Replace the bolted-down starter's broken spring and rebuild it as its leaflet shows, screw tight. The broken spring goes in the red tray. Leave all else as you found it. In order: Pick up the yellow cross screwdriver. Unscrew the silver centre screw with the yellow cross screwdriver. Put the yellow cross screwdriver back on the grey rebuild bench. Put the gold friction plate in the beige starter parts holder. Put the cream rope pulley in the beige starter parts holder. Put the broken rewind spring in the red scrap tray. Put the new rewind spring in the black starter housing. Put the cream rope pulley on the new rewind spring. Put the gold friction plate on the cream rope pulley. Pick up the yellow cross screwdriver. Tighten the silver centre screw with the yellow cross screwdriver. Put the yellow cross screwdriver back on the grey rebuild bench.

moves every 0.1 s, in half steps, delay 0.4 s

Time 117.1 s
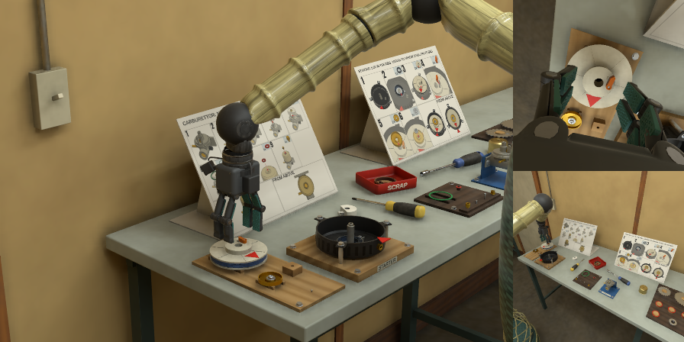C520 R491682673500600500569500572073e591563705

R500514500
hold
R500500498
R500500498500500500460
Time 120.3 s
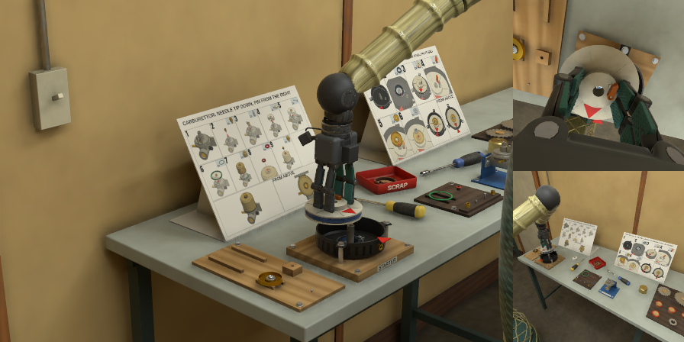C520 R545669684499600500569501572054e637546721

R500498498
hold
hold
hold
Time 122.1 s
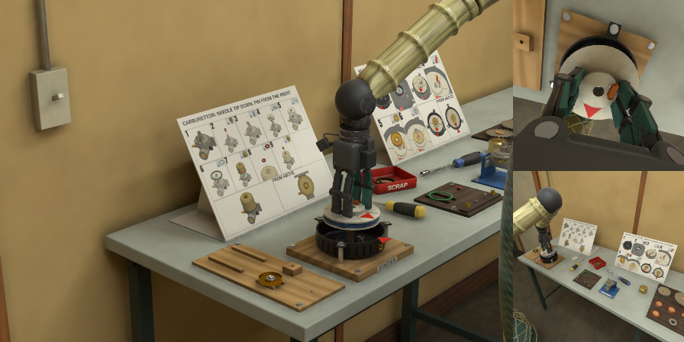C520 R552672685500600500569500572054e645548723

R500510500
R500510500
R500510500
R500512498
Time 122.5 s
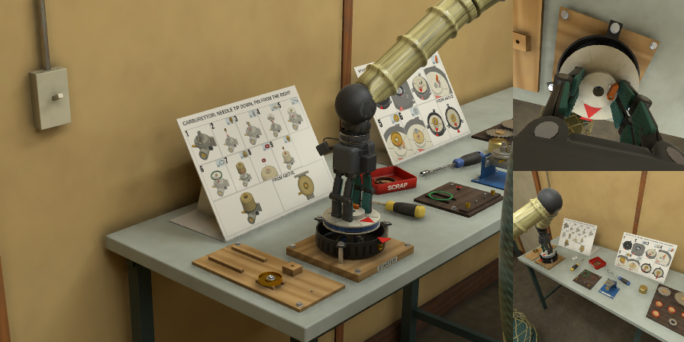C520 R552675685500600500569500572054e644549723

R500512498
R500510500
R500508500
R500508500
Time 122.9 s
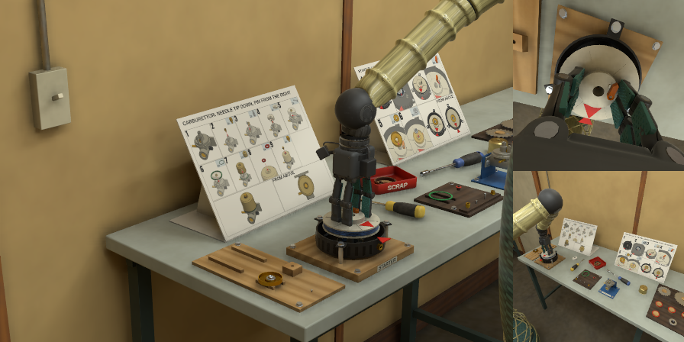C520 R552677685500600500569500572054e643549724

R500510500
R500510498
R500510498
R500510500e497510505
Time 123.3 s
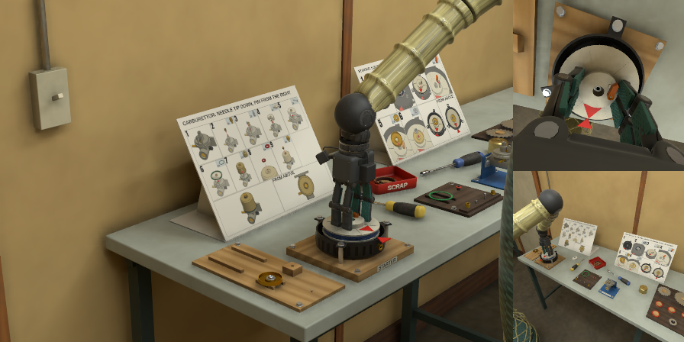C520 R552680685500600500569500572054e641550724

R500510500
R500510500
R500510498
R500510498
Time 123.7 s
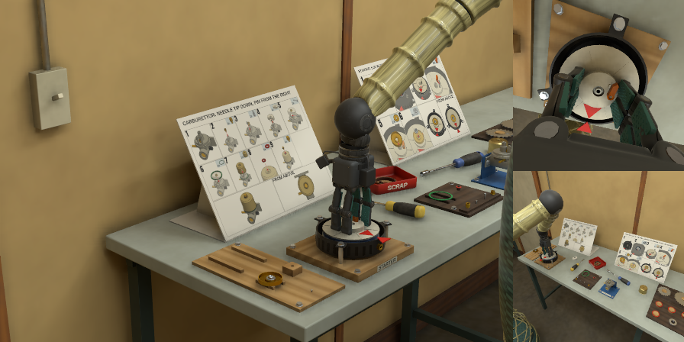C520 R552682685500600500569500572054e640551724

R500508500
R500498500
hold
hold
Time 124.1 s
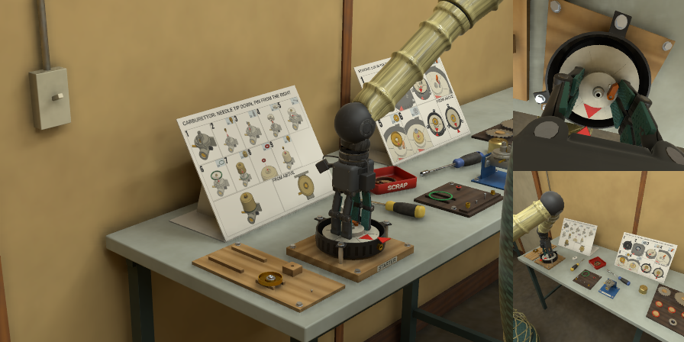C520 R552685685500600500569500572054e639553725

hold
hold
hold
R500500500500500500514
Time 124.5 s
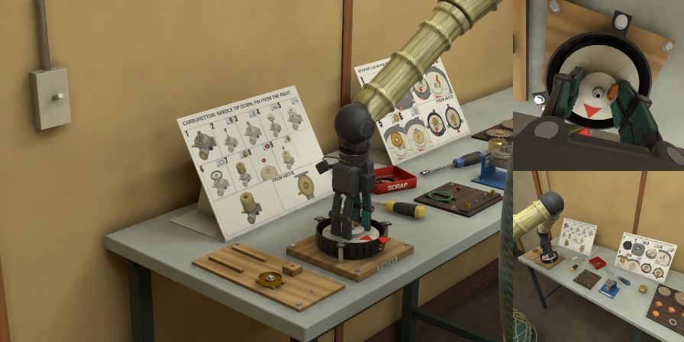C520 R552685685500600500569500572054e638553725

hold
hold
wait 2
R500484498
R500464498
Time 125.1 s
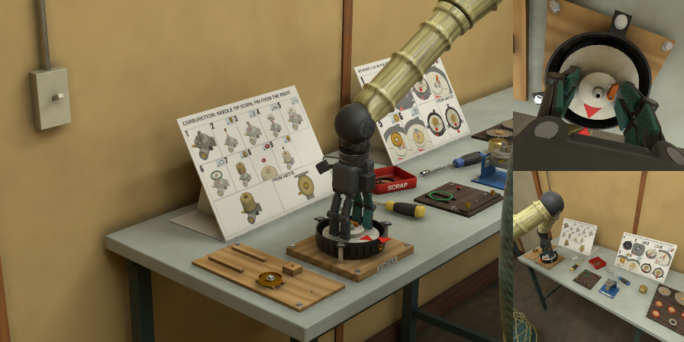C520 R552685685500600500569500572068e638553725

R488446488503500506500
R470440471504500511497e505466483
R448454453508500519500e479466475
R431478438511500526500e447468465
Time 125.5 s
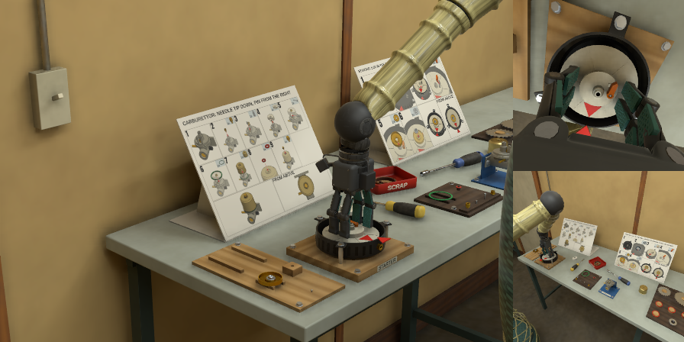C520 R552683685500600500569500572068e639552724

R420490432511500528500e425470457
R421496427511500524500e414476453
R423500427511500516500e404484447
R423506429510500510500e397492442
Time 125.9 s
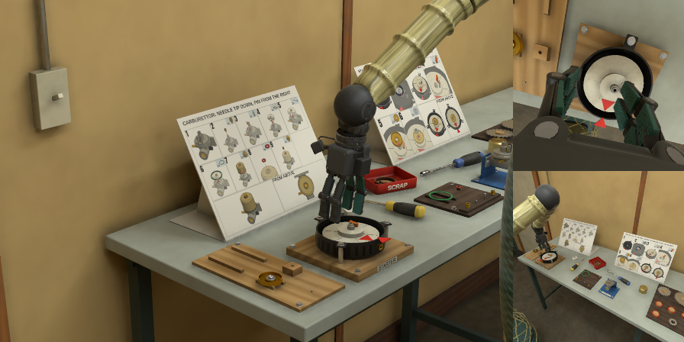C520 R544672678489599505569504572065e639545721

R423512429509502504500e392498437
R423516429510502498500e389504431
R433528437509502494500e396518436
R445542447507500495500e408528446
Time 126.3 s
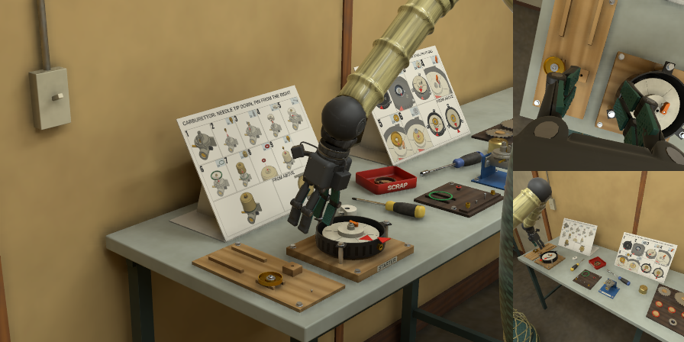C520 R527672663475596513569508572065e621540710

R465550468504500497500e432532464
R485548485e458530483
R497532496500500500500e479520496
hold
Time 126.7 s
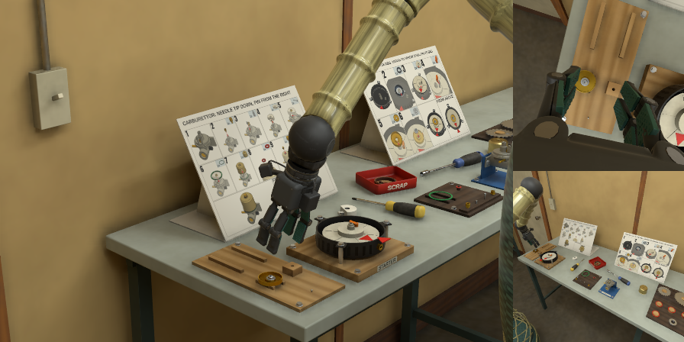C520 R512677649477595520570501572065e597541696

hold
R500500500
hold
R500510500
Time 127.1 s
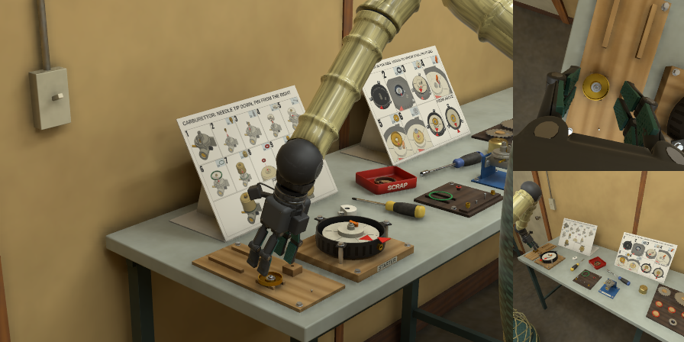C520 R508685646478595521570500572065e587547691

R500522498
R499528496
R498528498
R500526498e491518504
R500522500e491522504
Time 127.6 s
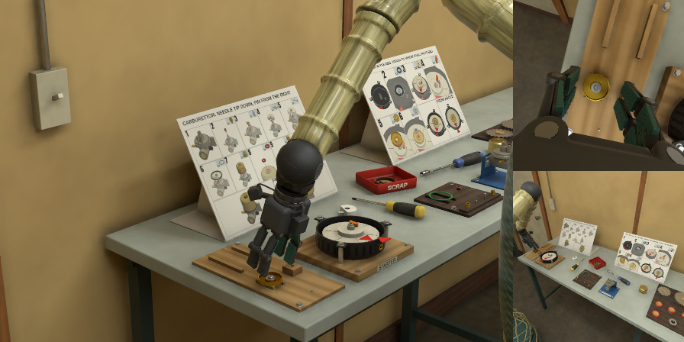C520 R508686646478595521570500572065e586548691

R500514500
hold
hold
R502500500500500500460
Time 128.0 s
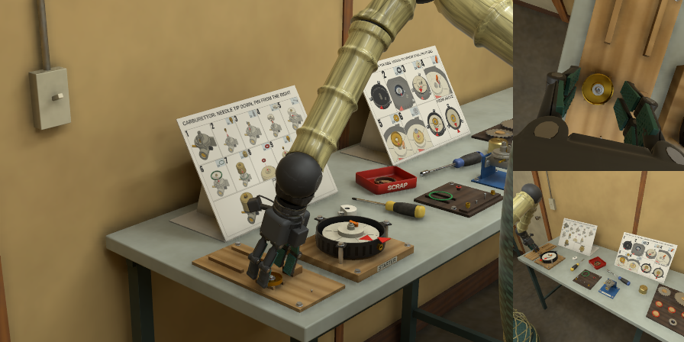C520 R508692645478595521570500572065e583551691

R500500500500500500460
R500500500500500500460
R500502500500500500490
R500500500500500500490
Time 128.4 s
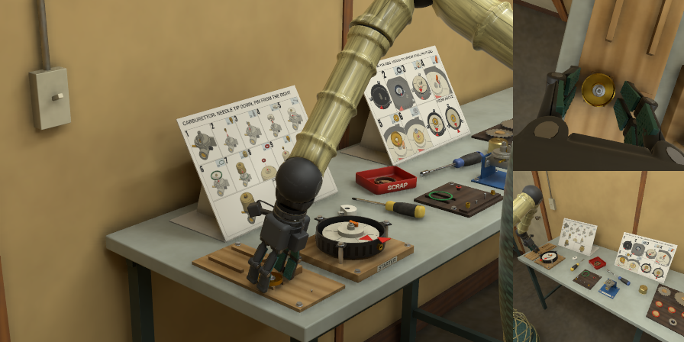C520 R508694645478595521570500572065e582553691

R500500500500500500490
hold
hold
hold
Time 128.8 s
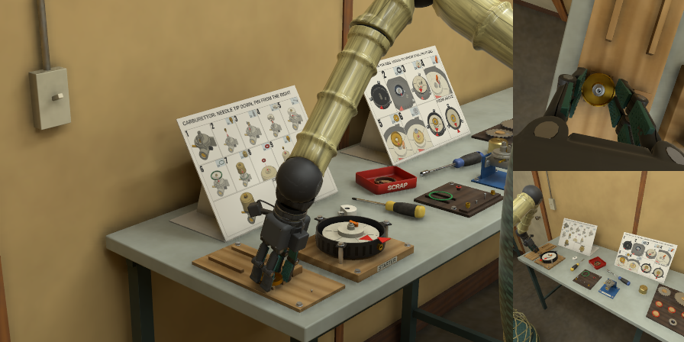C520 R508694645478595521570500572047e582553691

hold
R500464500
R502426502e537452501
R517404513e559442513
R536410530e576442524
R559436552e587454539
R576462567e595468549
R585482573e598480553
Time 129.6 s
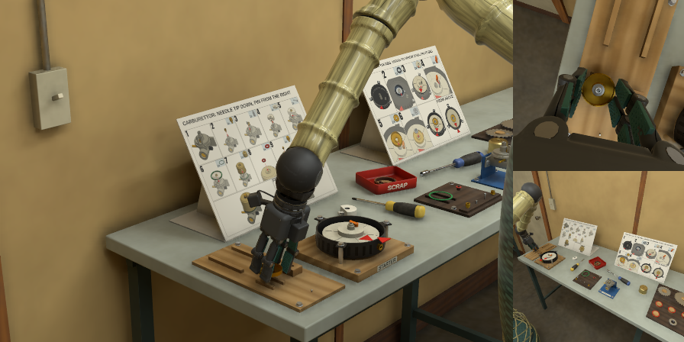C520 R508686646478595521570500572047e586547691

R587490575e597486551
R586498577e597494549
R586504575e598500547
R587512575e598506545
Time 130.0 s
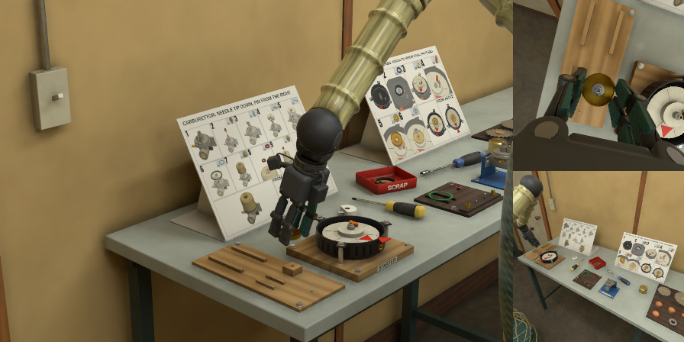C520 R520672656478595521569500572047e605537699

R583516572e593512541
R561520554e565514530
R537524532e532516518
R514516512
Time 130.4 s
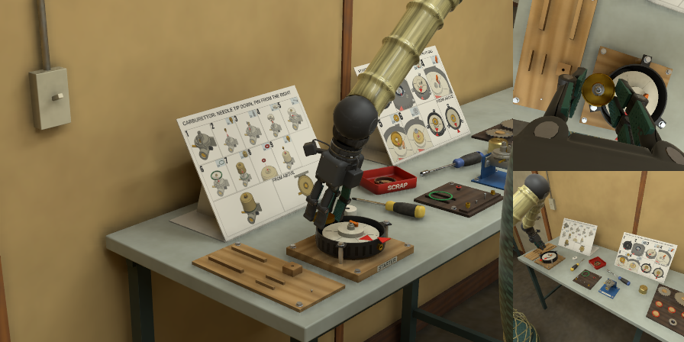C520 R539671672478595521569500572047e627536710

R502506502
hold
hold
hold
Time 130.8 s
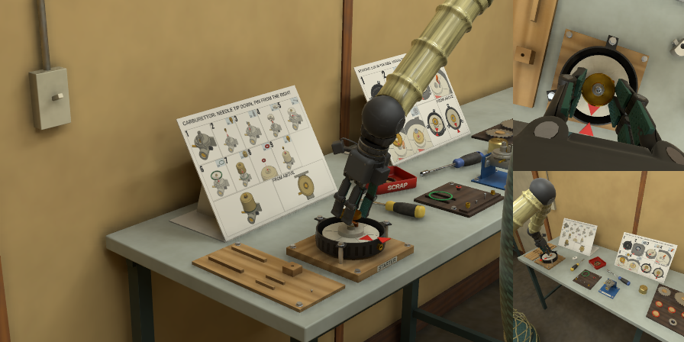C520 R552675684478595521570501572047e642539717

hold
R500500500
R502502500
R502506500
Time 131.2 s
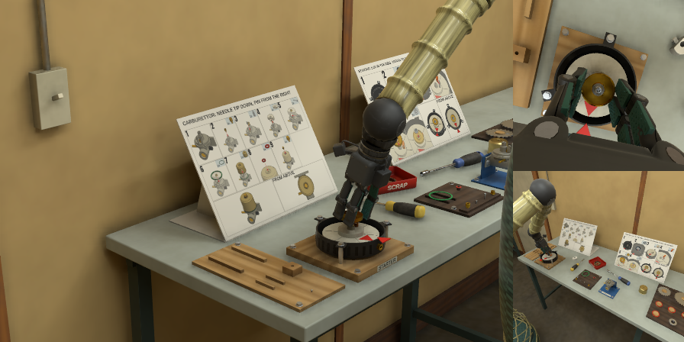C520 R553676684478595521570500572047e642539717

R500510498
R498510498
R498508498
R500508498
R500508500
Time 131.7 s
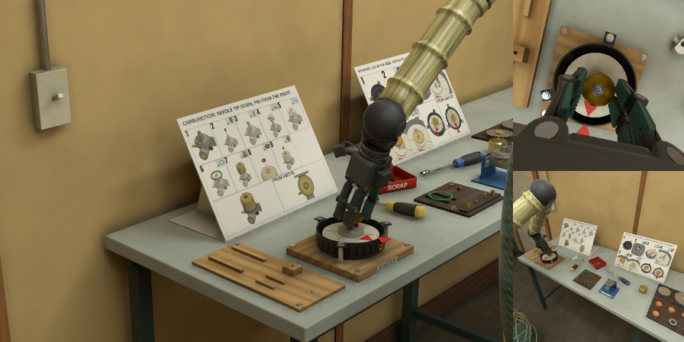C520 R553677684478595521570500572047e641540718

R500510500
R500510498
R500506498
R500500500
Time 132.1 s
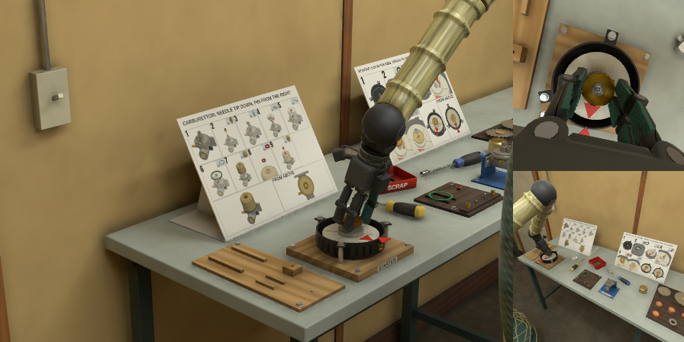C520 R553679684478595521570500572047e640541718

hold
hold
hold
hold
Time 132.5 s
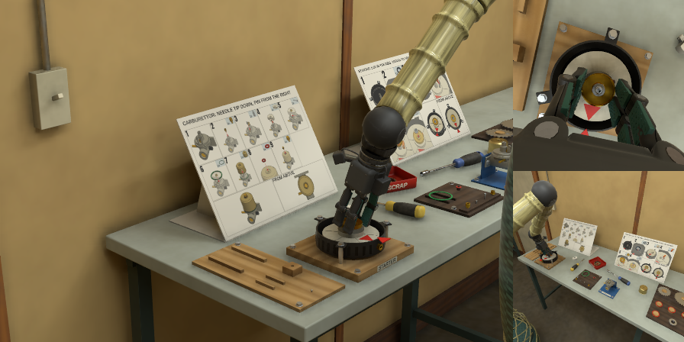C520 R553680684478595521570500572047e639542718

hold
R500500498500500500517
hold
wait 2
R500494500
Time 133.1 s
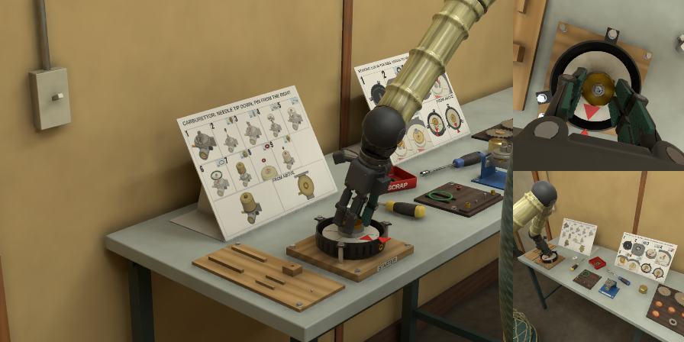C520 R553680684478595521570500572047e639541718

R500482500
R502468500500502502500
R505454503498510502500
R510450512495522505497e553482500
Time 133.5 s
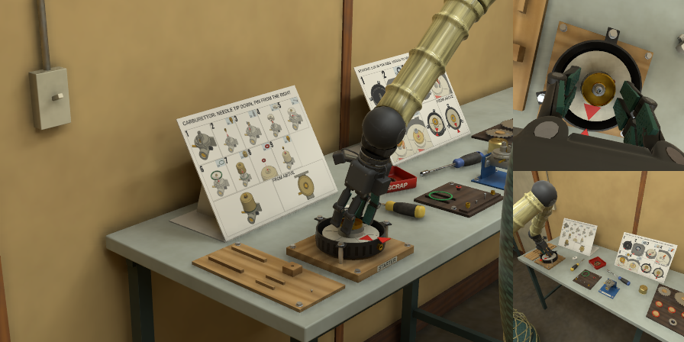C520 R553680684478595521570500572064e639541718

R519466525490538510500e564502514
R527486534487552515495e568518524
R529494537485558515500e568522524
R529494537485560515500e570524523
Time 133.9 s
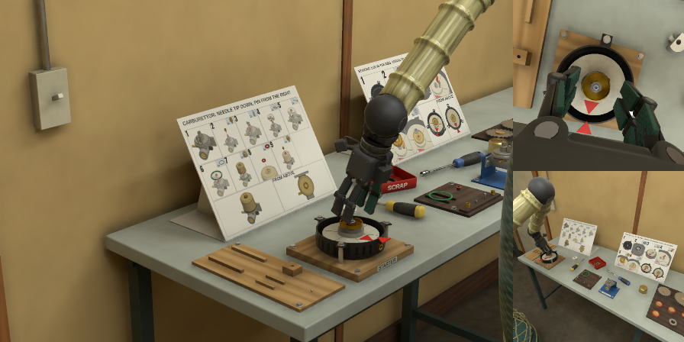C520 R554673685478595522573502568064e643537716

R529492537485560515500e567526520
R531494537487560515497e565526518
R531498537487560515500e560526515
R529498537486560513500e555526512
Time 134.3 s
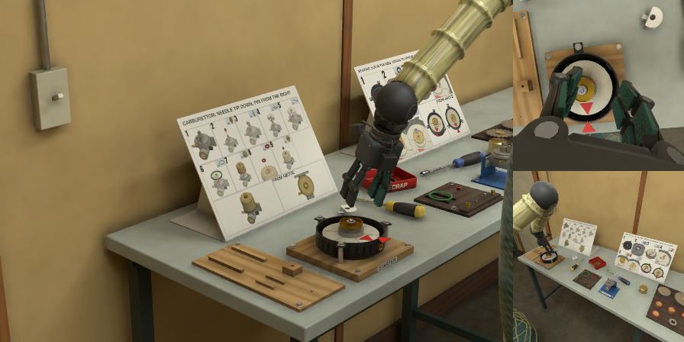C520 R559669692476595520593516534059e657540720

R529498537488560512500e553526510
R531500537488562512500e551528511
R531500537488562512500e551528509
R531500537488560512500e550528507
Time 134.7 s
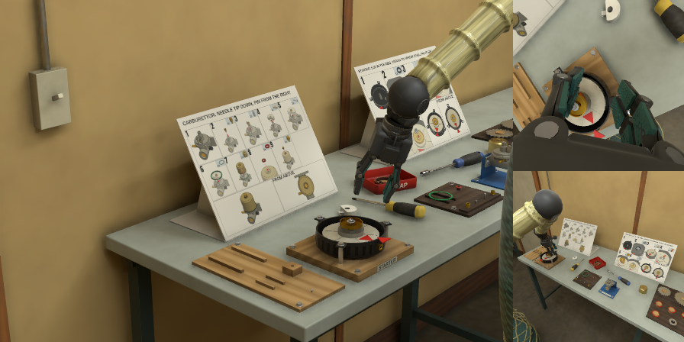C520 R566668700475594521595528488056e672546725

R531500537488560512500e550528505
R529498537488562512500e550530505
R529500537488562512500
R529500537488560512500
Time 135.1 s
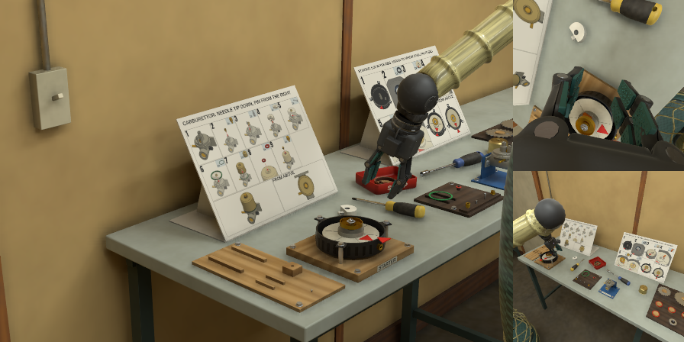C520 R573668709476594524576533444056e684552727

R531500537488560512500
R531500535487560515500e553540502
R529502535485560515500e553546502
R529504537485560515500e555548500
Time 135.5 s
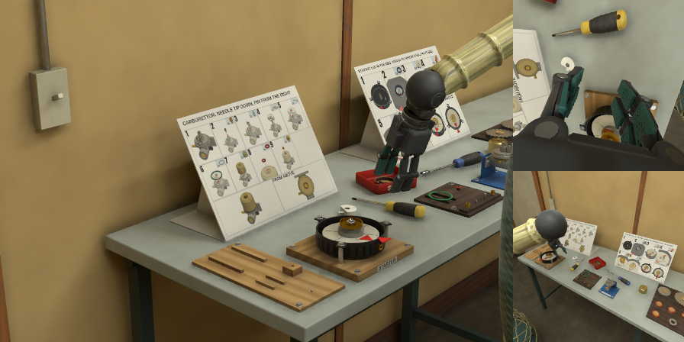C520 R580668717478594525539532414056e695559728

R529506537483558516500
R529506535483558517500
R529506535483558517500
R527512534483552516500
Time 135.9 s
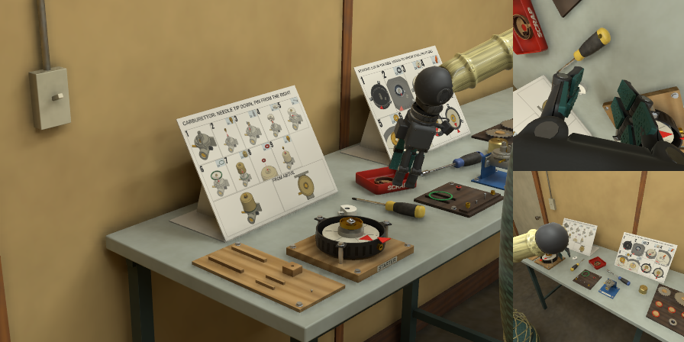C520 R586668725479595524494523403056e707567728

R519530527486540513500
R509546517491528508500
R502552510
R497544505e487508508
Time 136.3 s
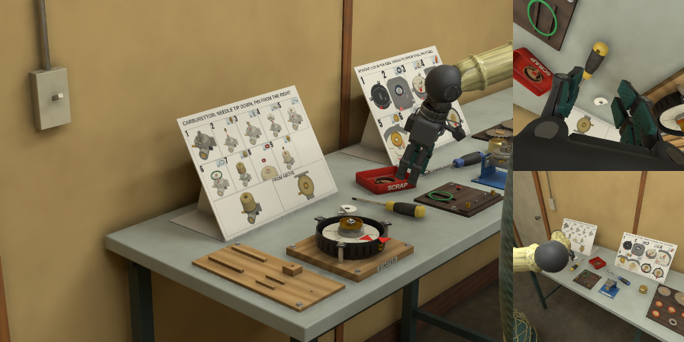C520 R593670733477595521451507413056e719578727

R498524498e493508505
Re500504502
hold
hold
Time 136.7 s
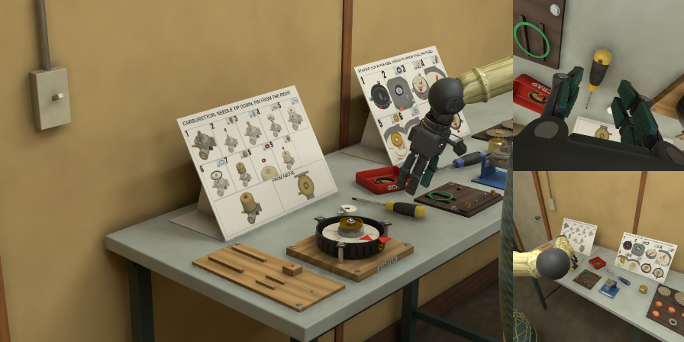C520 R595680737476595519437500423056e722584727

R500500498500502500500
R500500500
R498514502
R495532505500498500500
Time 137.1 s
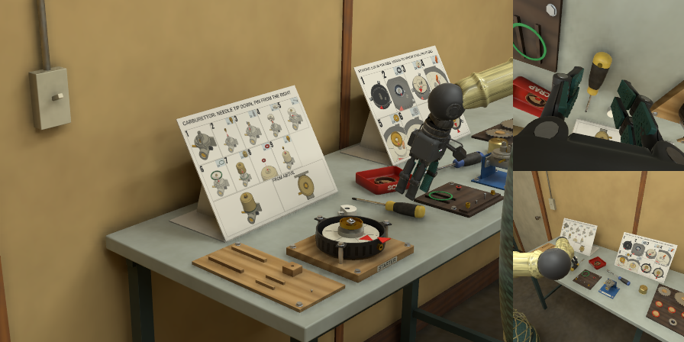C520 R595682736476595520437500423056e721585728

R493542507
R491540508
R493534507
R493530505
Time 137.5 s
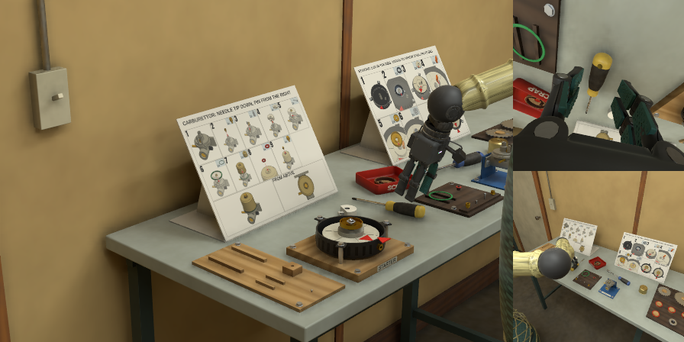C520 R594684737476595520436500423056e721585728

R494524503
R494516503
R496508501
hold
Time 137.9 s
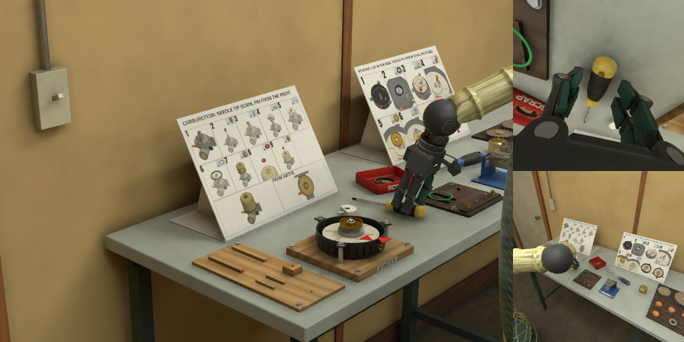C520 R593693739476595519437500423056e715584730

R500498498
R500498498500498500460
R500498498500498500460
R500498500500500500460
